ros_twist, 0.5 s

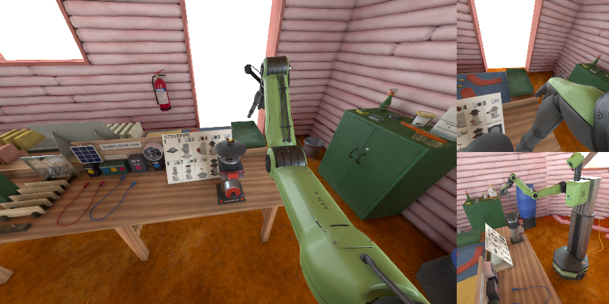R 718 -334 483, 24 26 -94, 68 -73 -3, 72, tips 15 -12 123, 15 106 124, 6 43 74, -10 40 66. Base. Head -18 36. Camera 134 -27 732, 77 -24 -59, -30 -95 0

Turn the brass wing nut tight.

twist: {linear: {x: -0.026, y: -0.050, z: 0.009}, angular: {x: -0.56, y: -0.02, z: 0.45}}
gripper: {position: 0.072}
thumb: {thumb_x: 0.000, thumb_y: 0.000, thumb_z: 0.000}
index: {index_x: 0.000, index_y: 0.000, index_z: 0.000}
middle: {middle_x: 0.000, middle_y: 0.000, middle_z: 0.000}
ring: {ring_x: 0.000, ring_y: 0.000, ring_z: 0.000}
cmd_vel: {linear: {x: 0.000, y: 0.000}, angular: {z: 0.000}}
head: {pan: 0.00, tilt: 0.00}
